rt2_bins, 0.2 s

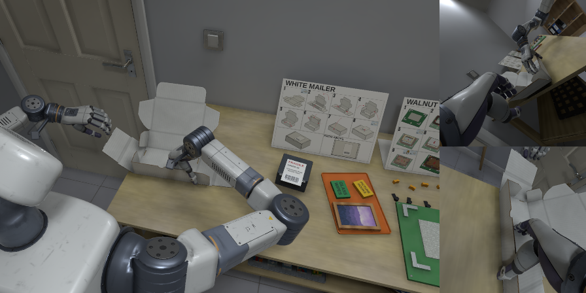R 514 -99 23, -3 -13 -99, 49 86 -13, 96, tips 16 -12 123, 21 106 124, 3 108 124, -12 107 122, -28 104 102. L 559 208 99, 25 -51 -82, -11 83 -55, 30, tips 15 -24 124, 21 -69 125, 4 -69 125, -12 -70 121, -28 -72 109. Base. Camera -140 -375 894, 67 15 -72, 24 -97 2

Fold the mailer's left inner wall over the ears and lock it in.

0 128 128 128 128 128 130 0 128 129 128 128 128 128 129 127 129 128 128 128 128 128 128 128 128 128 128 128 128 175 128 128 128 128 128 128 128 128 128 128 128 128 128 128 128 128 128 128
